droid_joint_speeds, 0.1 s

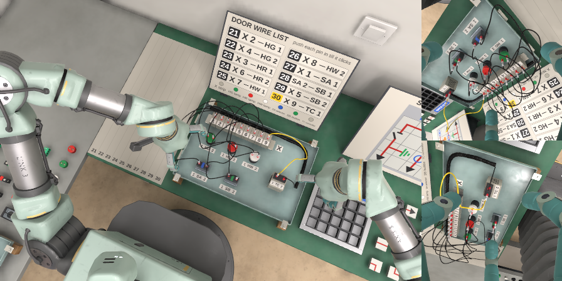R joints 122 61 -104 115 -105 107 34, 431 -294 301, 10 11 -99, -97 25 -7, 78, tips 0 -47 147, 40 23 146, -41 23 146. L joints 141 24 -127 126 -76 61 138, 382 84 286, 10 -9 -99, 25 96 -7, 120, tips 0 68 147, 59 -34 147, -59 -34 147. Torso joints 390. Base. Camera 191 -98 1196, 24 11 -96, 41 -91 0

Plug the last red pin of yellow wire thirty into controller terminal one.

done
